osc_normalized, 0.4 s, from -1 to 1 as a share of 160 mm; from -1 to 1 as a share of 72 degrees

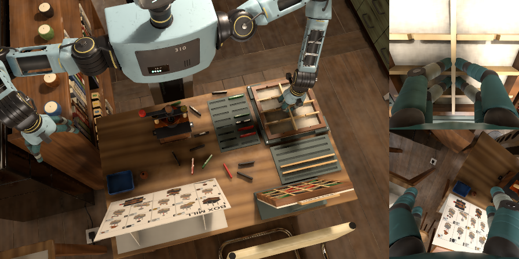R 285 -393 353, 0 0 -100, -50 87 0, 112, tips 19 -66 131, 19 66 131, -19 66 131, -19 -66 131. L 217 456 25, 1 0 -100, 1 100 0, 0, tips 19 7 129, 19 -9 130, -19 -9 131, -19 7 131. Base. Camera 686 -37 1232, -35 6 -93, 23 97 -2

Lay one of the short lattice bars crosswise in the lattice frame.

[0.000, 0.000, 0.000, 0.000, 0.000, 0.000, -1.00, 0.000, 0.000, 0.000, 0.000, 0.000, 0.000, 0.000, 0.000, 0.000, 0.000, 0.000, 0.000, 0.004, 0.001, -0.016, 0.000, 0.000, 0.000, 1.00, 0.001, 0.014, 0.019, 0.000, -0.017, 0.025, 0.000, -0.015, 0.027, 0.000, 0.014, 0.032, 0.000, 0.000, 0.000]
